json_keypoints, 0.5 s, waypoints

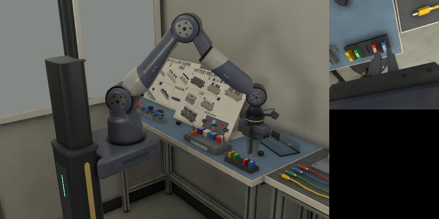R 340 -410 79, -1 1 -100, -12 -99 -1, 15. Base. Camera -637 -1034 636, 63 71 -32, 74 -67 -3
{"arm": {"points": [340.3, -411.6, 198.7, 341.8, -393.2, 78.9, 337.5, -427.7, 78.6]}, "base": [0.0, 0.0, 0.000]}

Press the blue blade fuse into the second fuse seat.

{"arm": {"points": [341.0, -411.9, 162.6, 342.6, -393.7, 42.8, 338.1, -428.1, 42.5]}, "base": [0.1, 0.1, 0.000]}
